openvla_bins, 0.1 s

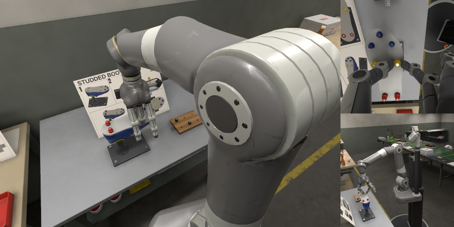R -123 15 653, 0 70 72, 39 66 -64, 14, tips 0 -20 175, 30 103 173, 0 18 178, -30 95 176. Base. Head -14 46. Camera 693, 0 -70 -72

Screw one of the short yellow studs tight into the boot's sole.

128 128 128 128 128 128 33 128 126 128 128 125 129 128 129 127 128 128 128 128 128 128 128 128
